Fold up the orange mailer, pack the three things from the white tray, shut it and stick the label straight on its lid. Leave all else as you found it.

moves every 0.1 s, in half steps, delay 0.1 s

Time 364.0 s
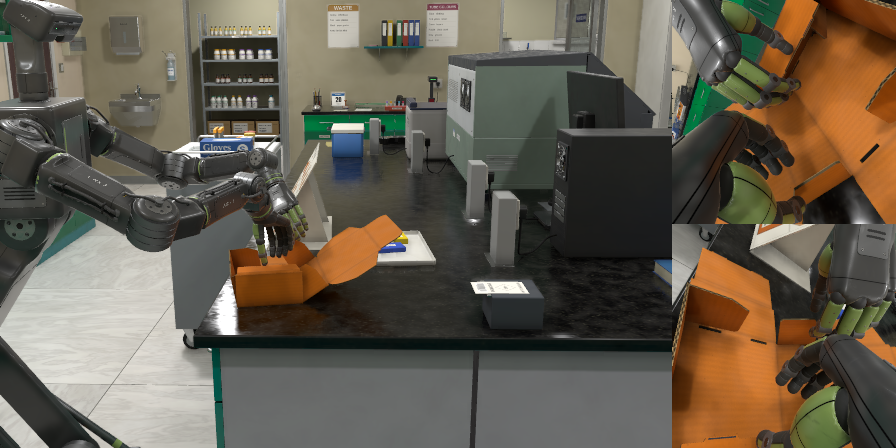C515 R459628671508600500531498595045t516516625i521576625m504576625r487577621l472579609e410584584 L471622705544590508489496599029t514475624i521431625m504431625r487431622l472429610e382588753

R496504499t504504500i500499500m500499500r500499500l500499500
R495496503t503504499
R491490512
R484490529t499501499
R483496533t496498500
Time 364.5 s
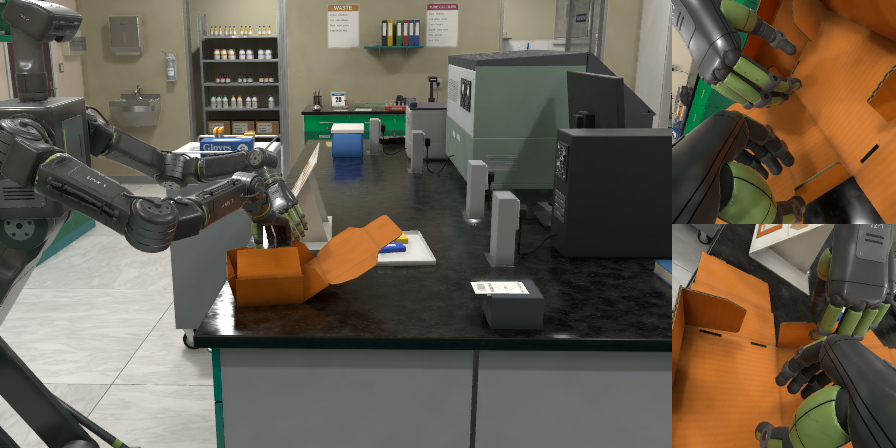C515 R457627674508600501532497595039t520521624i521575625m504575625r488576622l472578609e411584585 L471622705544590508489496599029t514475624i521431625m504431625r487431622l472429610e382588754

R489500518
Rt497498500 L498502499
Rt498499500
hold
R498500499
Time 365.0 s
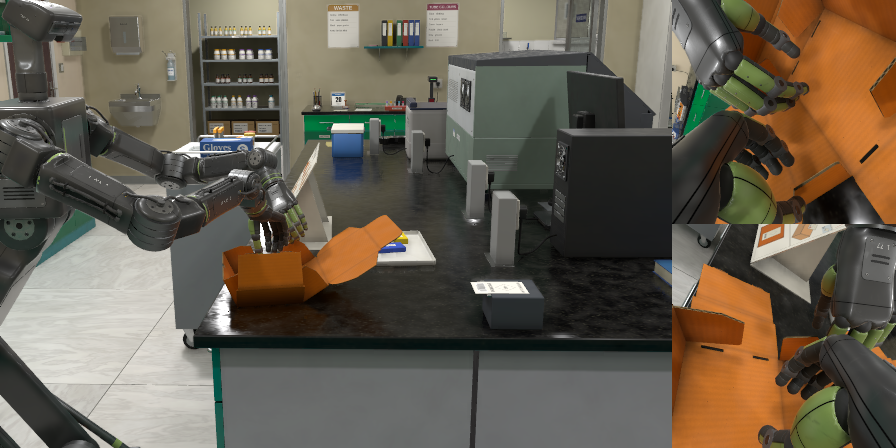C515 R456626677508600501532496595041t515519624i521575625m504575625r488576622l472578609e411584587 L471623705544590508489496599029t514475624i521431625m504431625r487431622l472429610e382588754

hold
R496500499
R497500497
R497500497
hold
hold
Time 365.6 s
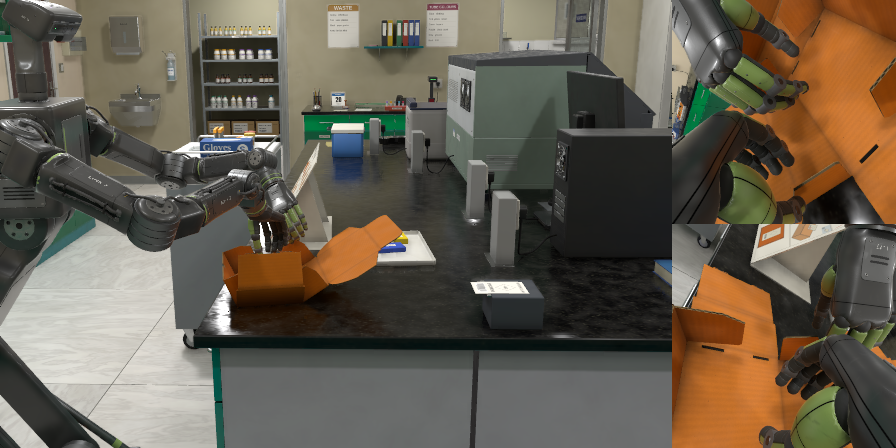C515 R455626677508600501532496595041t515519624i521575625m504575625r488576622l472578609e411584586 L471623705544590508489496599029t514475624i521431625m504431625r487431622l472429610e382588754

R504542501500510508500
R508584502498518516500
R506592502499512512500
R502576501
R499556498
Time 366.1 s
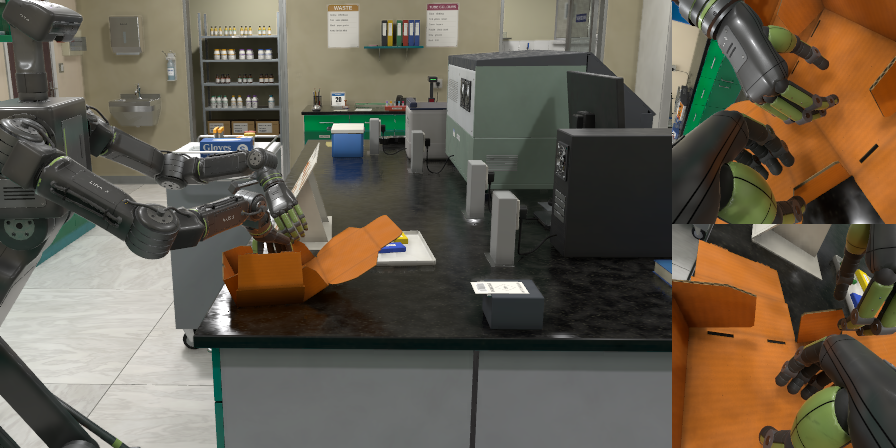C515 R456644678500600500539500592041t515519624i521575625m504575625r488576622l472578609e407591591 L471623705544590508489496599029t514475624i521431625m504431625r487431622l472429610e382588754

R499540498
R499528498
hold
hold
Rt499503500
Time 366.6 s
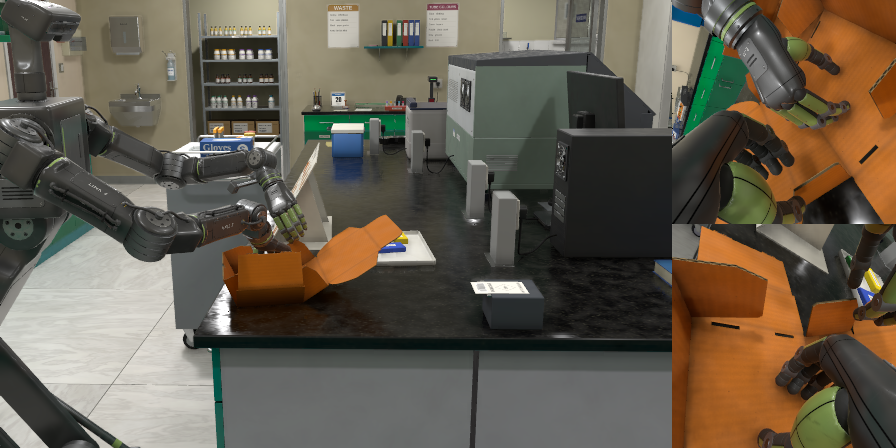C515 R456646678500600500539500592044t516516624i521575625m504575625r488576622l472578609e407592593 L470622705544590508489496599029t514475624i521431625m504431625r487431622l472429610e382588753

Rt499504500m500501500 L502504501t501497500i500503500m500503500r500503500l500503500
Ri500501500 L507522504t501496499i500501500m500501500
Rt499505500 L513542507498500501500t500496500i500503500m500504500r500504500l500505500
Ri500499500m500499500 L514548508t500497500i500504500m500504500r500504500
Rt500508500i500496500m500498500 L513540506
Rt500512499i500495500m500497500 L508522500i499500500m500499500
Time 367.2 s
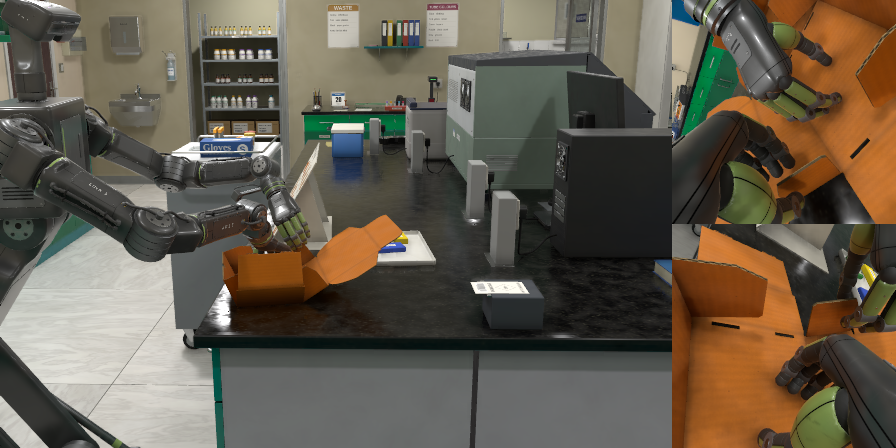C515 R456646678500600500539500592044t516516624i521575625m504575625r488576622l472578609e407592593 L473630706543590507489497599020t515471624i521435625m504436625r487436622l472434610e383591750

Lt501494499i500502500m500501500
Rt500510499 Lt500499500i500501500m500501500
Rt500508499i500498499m500501500 Lt500494498i500504499r500504500l500505500
Rt500506500i500499500m500502500 Lt499498500i500504500m500504500r500505500l500506500
Rt499505500 Lt500498501r500505500l501506500
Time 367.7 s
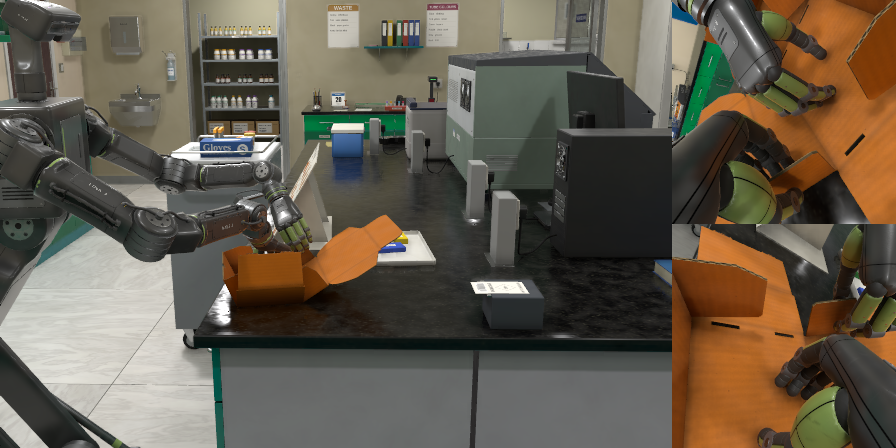C515 R456646678500600500539500592040t516517624i521572625m504573625r488576622l472578609e407592593 L474632706543590507489497599013t515466623i521438625m504437625r487439622l472437610e383591750

Rt499504500i500501500 Li500503500m500504500r500505500l501506500
Rt499503500i500502500m500501500 Lt500498501i500504500m500504500r500505500l500506500
Lt500496500i500504500m500504500r500505500l500506499
Lt500495500i500504500m500504500r500505500
Rt499504500 Lt500495500i500504500m500505500l500502500
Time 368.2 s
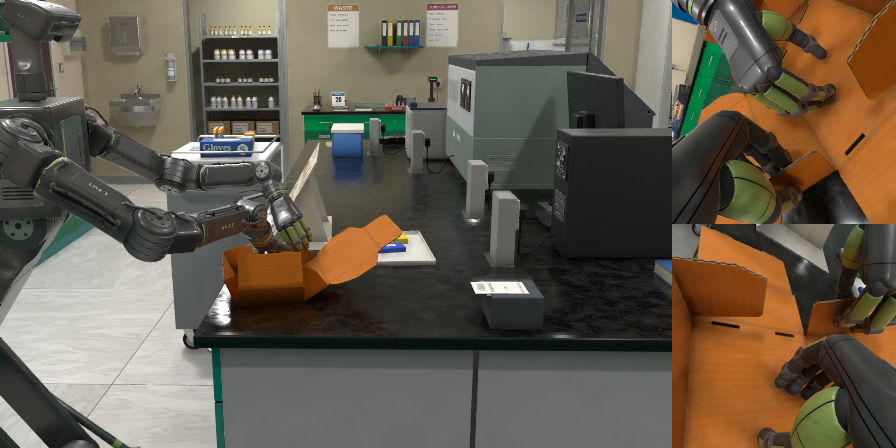C515 R456646678500600500539500592041t516517624i521572625m504574625r488576622l472578609e407592593 L474632706543590507489497599004t515463624i521444625m504444625r487446622l472446609e383591750

Rt499505500i500501500 Lt500495500i500504500m500505500
Lt500498499i500501500m500499500r500502500l500501500
Rt499506500 Lt501492497i500502499m500500499
Lt501486494i499505497m500502498
Lt502483494i499507497m500504498r501503499
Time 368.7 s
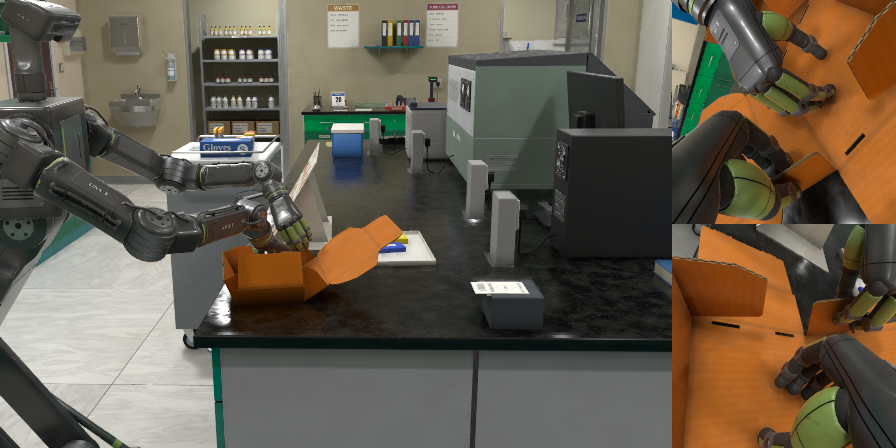C515 R456646678500600499539501592041t516517624i521572625m504574625r488576622l472578609e407592593 L474632706543590507489497599000t515461624i521446625m504446625r487449622l472448609e383591750

Lt501485494i499508497
Lr501505498
L494502500501500496500
L486500498502500492500
L474500495501500488500
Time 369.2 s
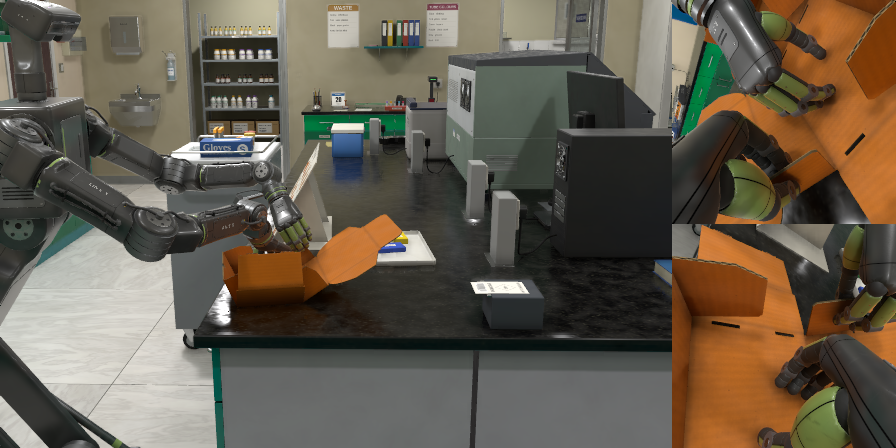C515 R456646678500600499539501592041t516517624i521573625m504574625r488576622l472578609e407592593 L473632706545589508489497599000t515460624i521446625m504446625r487449622l472448609e381592752

L464502495502500484500
L456506495503500482500
L455512492503500480500
L456518493503500482500
L460522494502500484500
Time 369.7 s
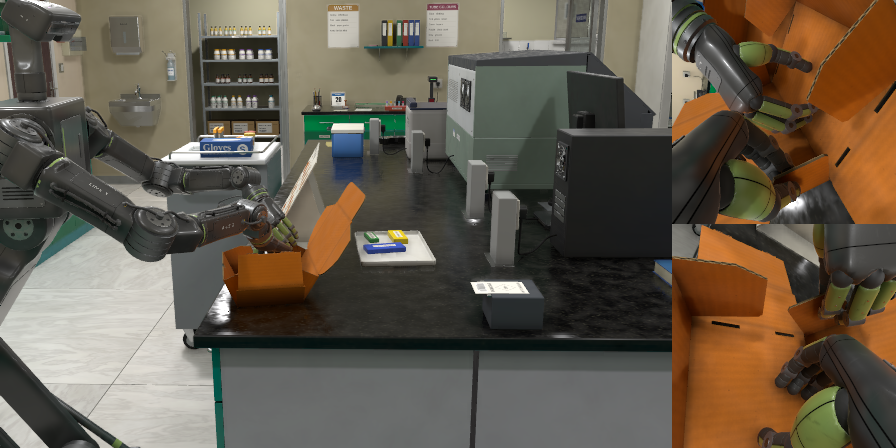C515 R456646678500600499539501592041t516517624i521573625m504574625r488576622l472578609e407592593 L464632704560579510489496599000t515460624i520447625m504447625r487449622l472448609e368596759

L466522495502498486500
L470522496501498488500
L478520498502500492500
L484516498502500494500
L490512499
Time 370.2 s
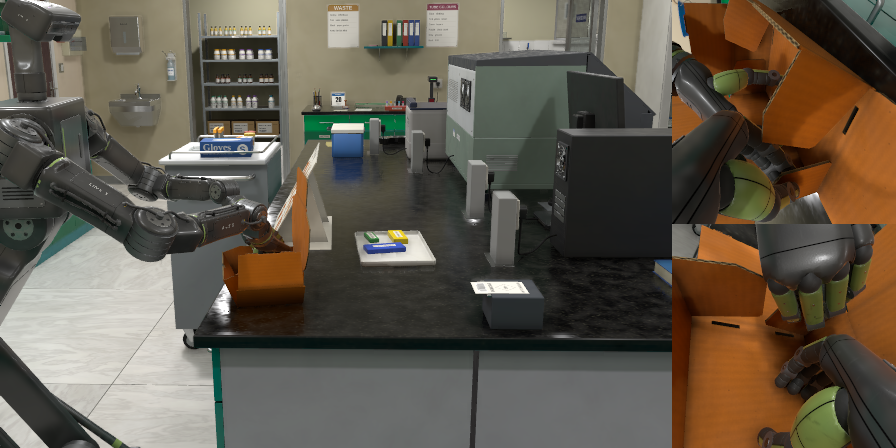C515 R456646678500600499539501592041t516517624i521573625m504574625r488576622l472578609e407592593 L457635703570571512488495599000t514460624i520447625m504447625r487448623l472448609e360599761

hold
hold
R493518494t499505500 L498510501t504485495i500506498m500502500
R491508496t499503500i500502500m500502500r500501500l500502500 L498516499
R491488496t500497500i500505500m500505500r500504500l500504500e502492484 L500520500t504486495i500505498m500501500
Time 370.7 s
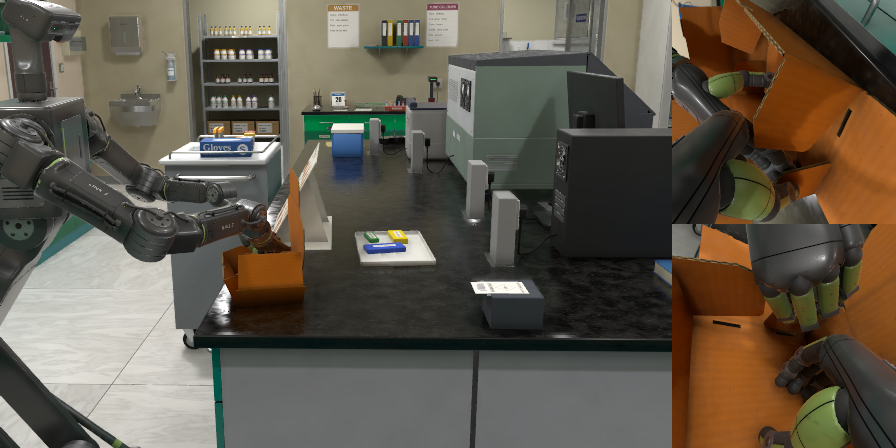C515 R456646677500600499539501592040t514519624i521574625m504575625r488576622l472578609e407592592 L457636703571570512488495599000t514460624i521447625m504447625r487448623l472448609e359599761

R491466494502502499500t501493500i500507500m500506500r500506500l500506500 L501522502
R489446470508512494500t500486500i500513500m500512500r500512500l501509500
R482440450513522491500 Lt504487496
R473434447515526490500
R462432463515524490500
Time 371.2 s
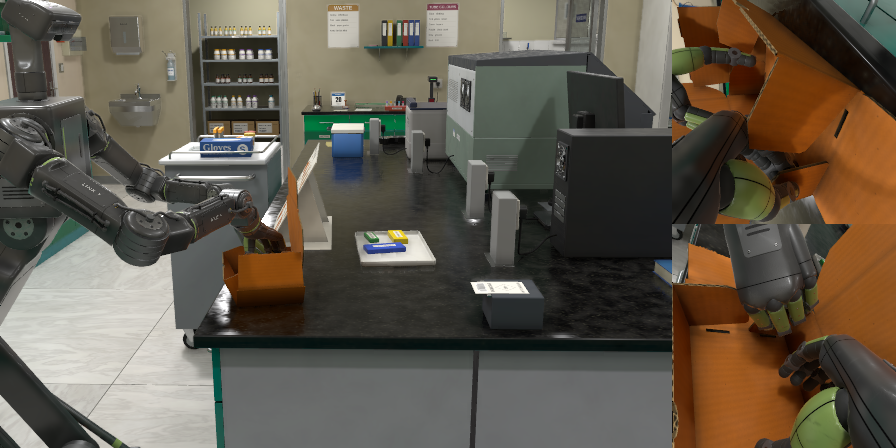C515 R452632669507600507552490585066t515506624i521587625m504588625r487588622l473589609e404590576 L457637703571570512488495599000t514460624i521447625m504446625r487449622l472448609e359599761

R447436482513524491500l500502500
R431446494513526491500
R418460499513526489500
R413476500513524489500
R424496505513522491500
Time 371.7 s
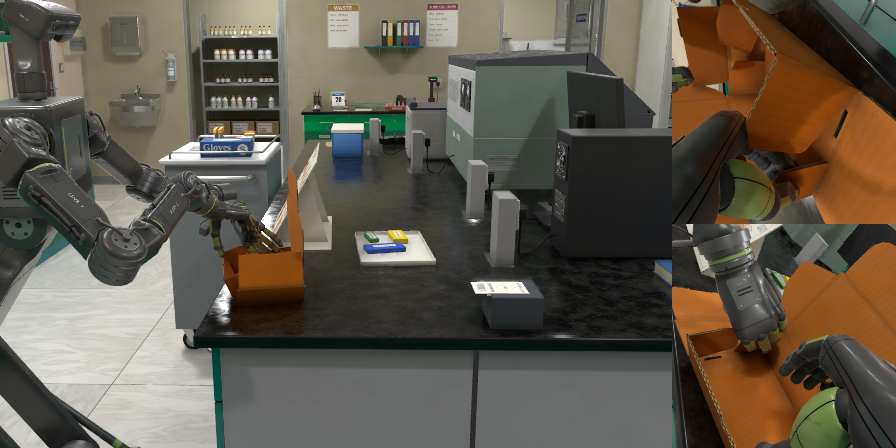C515 R434618667521596517568473568068t515505624i521588625m504588625r487589622l473589609e395598568 L457637703571570512488495599000t514460624i521447625m504446625r487448623l472448609e359599761

R445516512510518492500
R474538520507512496500
R501556529505510497500
R526568534502506499500
R538568535e499512527
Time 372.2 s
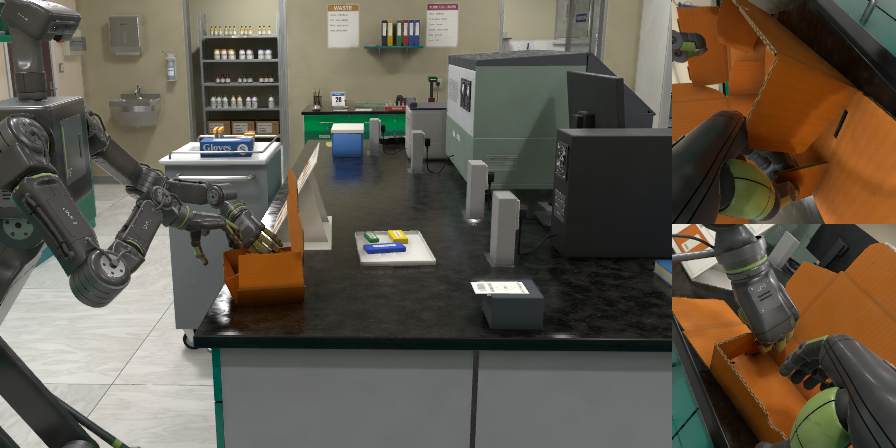C515 R429628673527594520575466557068t515505624i521588625m504588625r487589622l473589609e386609574 L457637703571570512488495599000t514460624i521447625m504446625r487448623l472448609e359599761

R546534522 Lt505487496i500504499r501506497
R546498512 L499518502
R542486507 L499524502
R534490505 L499532502500500500500
R524494502 L499534502501500498500
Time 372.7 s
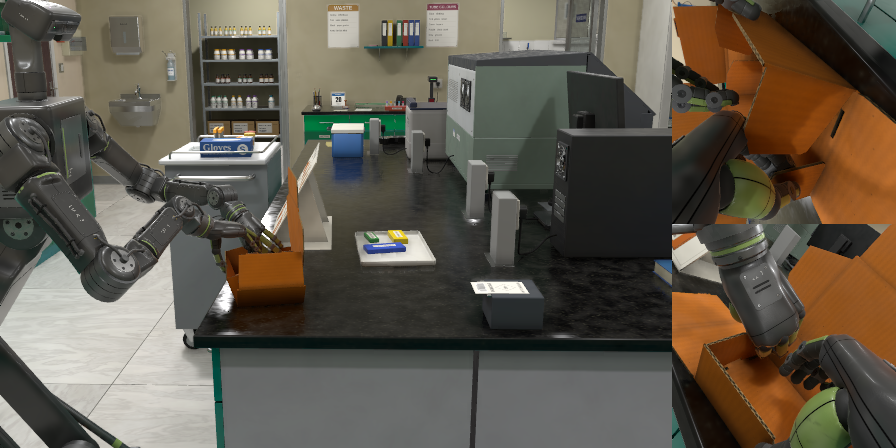C515 R440631677527594520574466558069t515504624i521588625m504588625r487589622l473589609e391607579 L458639703571569512489495599000t515460625i521446625m504446625r487449622l472448609e359600761

R512498501t500502501 L499534502501498498500
R504500501 L499530502
Rt500503501 L501530502502500501500
Rt500503500 L503532503502500501500
R496502499t500501500 L503532503
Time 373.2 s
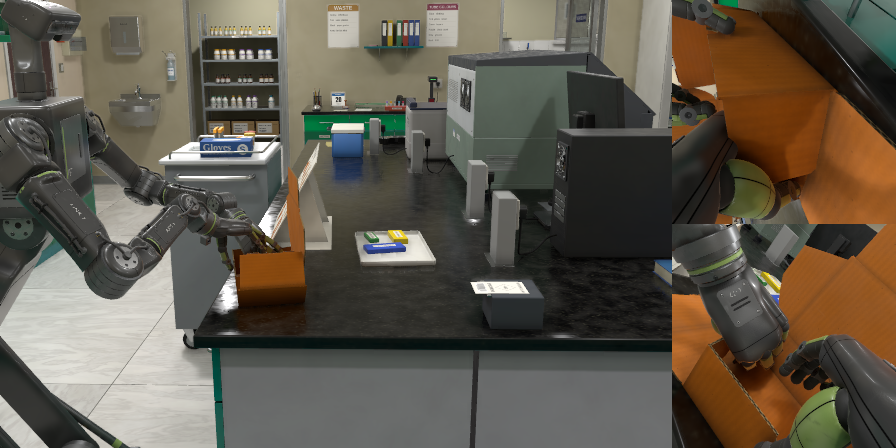C515 R442630677527594520574466558067t515506625i521588625m504588625r487589622l473589609e392606579 L458643703573567512488495599000t516460625i521446625m504447625r487449622l472448609e359601759

R479496492 L501530504t501487495i499505498m501502499r501502499
R465486484501498498500t500503500i500493501m500495501r500495500l499497500
R464454472503490495500l499497500
R471424461506480493500m500495500r500495500l499498500e511462435
R480412449506476491500t500503500m500496500r500496500l500502499e515442419
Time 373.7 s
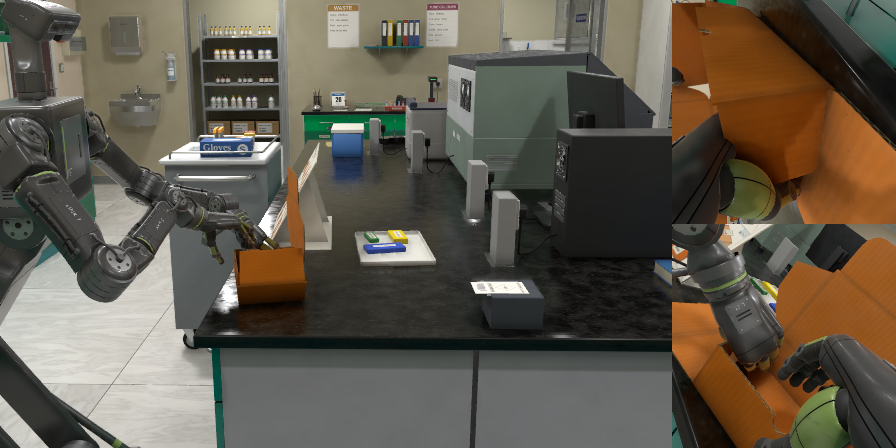C515 R435620671529592525569462562058t515509625i521581626m504583626r488584622l473583611e391603570 L459644703572569512488495599000t516460624i520446625m505447625r488449622l472448609e359601759

R487414441506474491500i500499500l499503498
R497420433506474491500t500503500m500498500l499504498
R507428425507474489500t500501500i500498500l499508498
R518442416507474489500t500506499i500496499m500498499
R527454414508476492500t500502500i500499500m500499500l499499499
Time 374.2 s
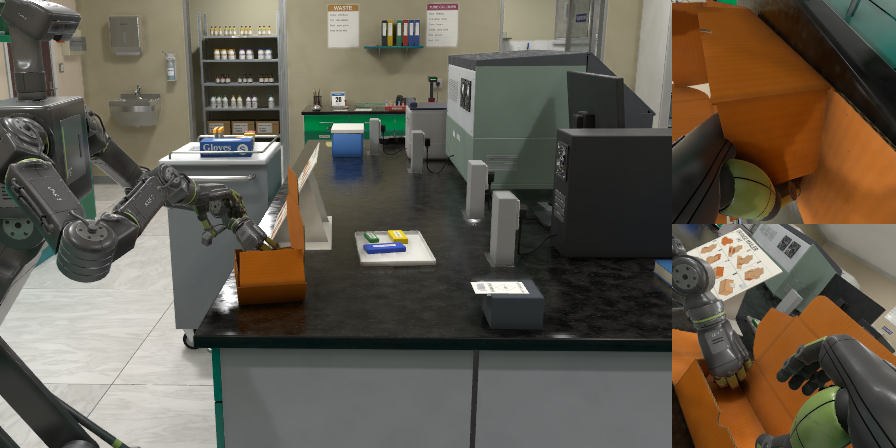C515 R435599652530588537547452574052t515513625i521579626m504580625r488581622l473588610e389582544 L459644703572569512488495599000t515460624i520446625m505447625r488449622l472448609e359601759

R532470428508480494500i500501500m500501500
R531486444505486495500m500501500e477428455
R529494452503488497500t500499500l500500499
R529496454503490497500i500501500l500500499
R533502455503488495500e482500489
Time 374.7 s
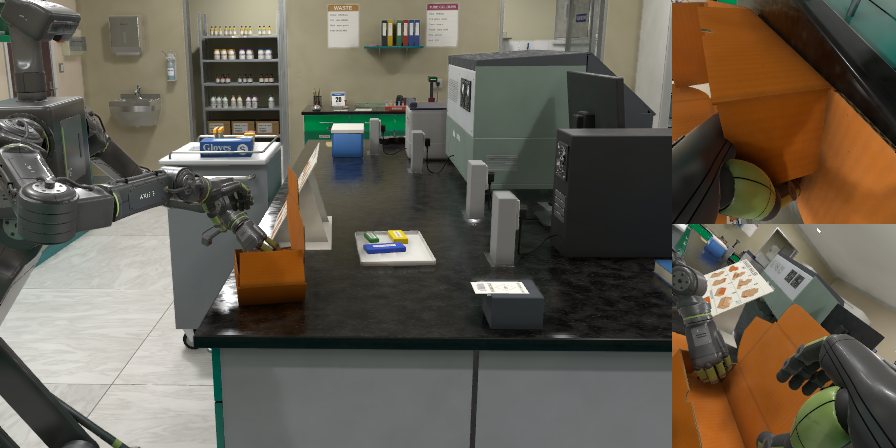C515 R442594636529584546533447578052t515513625i521580626m504580625r488581622l472583609e382564531 L459644703572569512488495599000t515460624i520446625m505447625r488449622l472448609e359601759

R538510456503486495500e485534500
R538512458505486495500e488548507
R544520458506482493500e496554515
R558542453505478489500
R567564460506476487500
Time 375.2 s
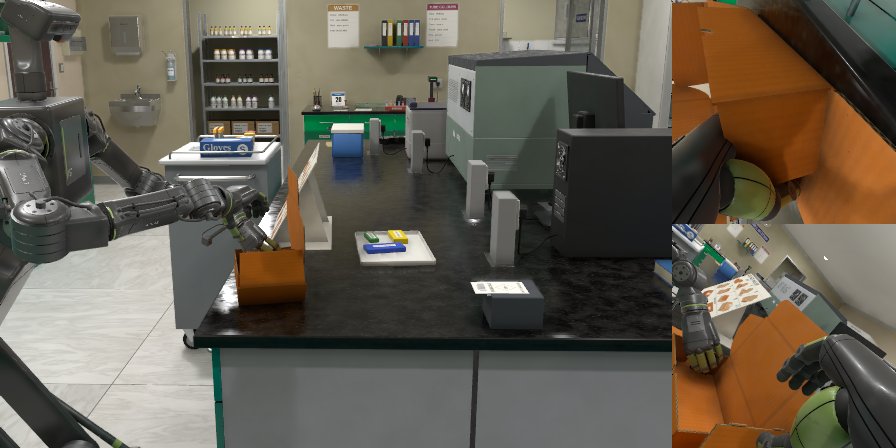C515 R454599624526580554518441579052t515513625i521580626m504580625r488581622l472583609e380577535 L459644703572569512488495599000t515460624i520446625m505447625r488449622l472448609e359602759

R562580475507476487500
R553592493507476489500
R544600507505476489500
R530584512503480490500
R513544507502490494500
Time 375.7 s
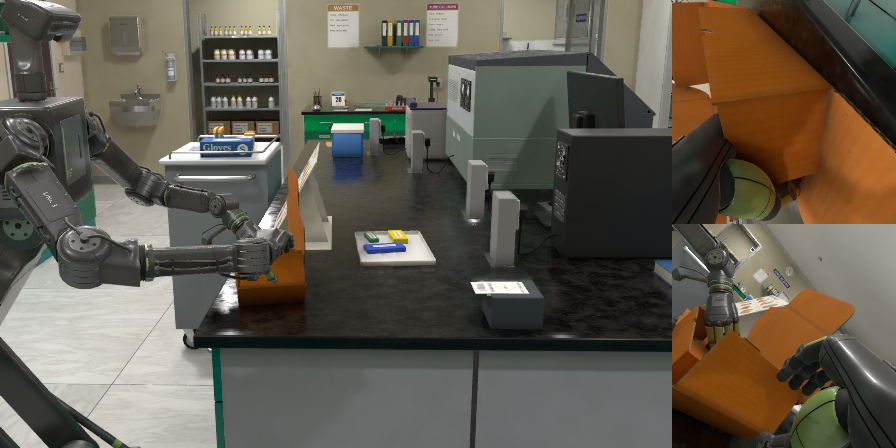C515 R466623623519574564494435576052t515513625i521580626m504580625r488581622l472583609e391592555 L459644703572569512488495599000t515460624i520446625m505447625r488449622l472448609e359602759

hold
hold
hold
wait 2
R501504502
R503504503
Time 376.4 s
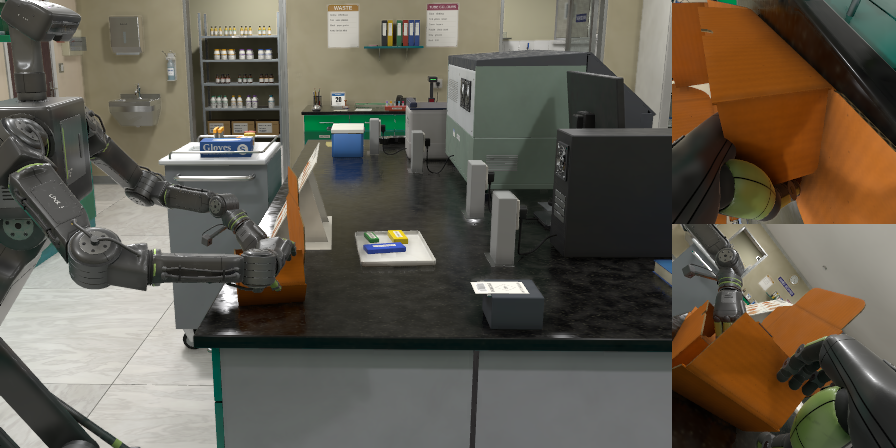C515 R467624623520574565493435576052t515513625i521580626m504580625r488581622l472583609e392593556 L459644703572569512488495599000t515460624i520446625m505447625r488449622l472448609e359602759

hold
hold
hold
R503498513501494498500e513492507 L497526503t501485494i500507497m500503498
R504496526503490497500 L497528503t502483493i500508497m500504498
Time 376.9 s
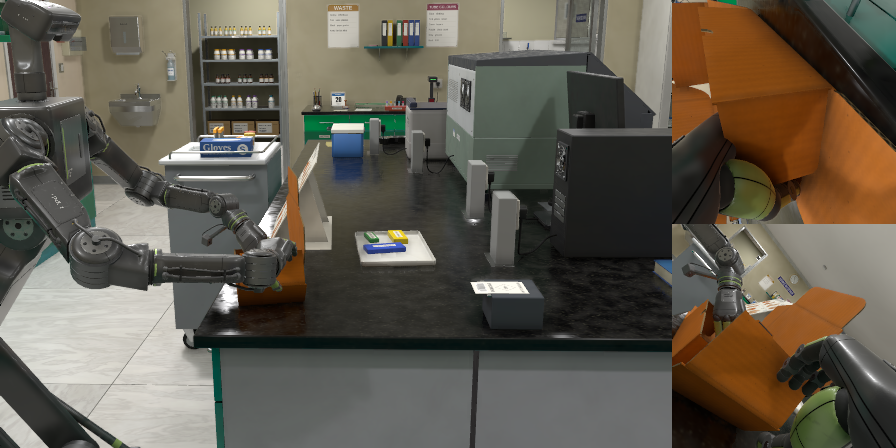C515 R467624624519573565492435576052t515513625i521580626m504580625r488581622l472583609e393592557 L459644703572569512488495599000t515460624i520446625m505447625r488449622l472448609e359602759

R503496534502488494500 Lt502482493
R500498537500486492500t500499500i500501500m500501500r500501500l500501500 L497528505i500508497
R498498547499486487500
R497502557500486485500i500502500m500501500l500501500
R496510563502486484500t500499500
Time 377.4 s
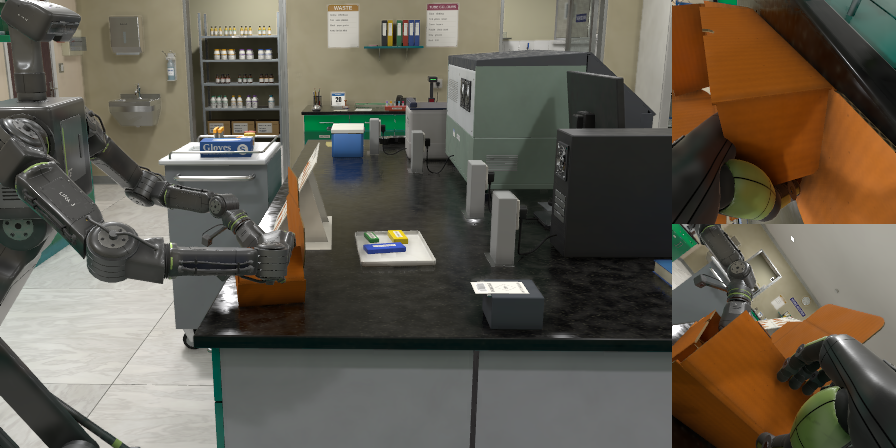C515 R467623635517571568476436573053t515513625i521581626m504581625r487582622l472584609e399592565 L459644703572569512488495599000t516459624i521446625m504447625r488448622l472448609e359602759

R496516563502488484500t500499500i500502500m500501501r500501500l500501500
R496520553498490485500
R496526538491494485500t500498500i499503500m500501500r500501500l500501500e507500519
R495530528483500485500e499498496
R495530519477506486500
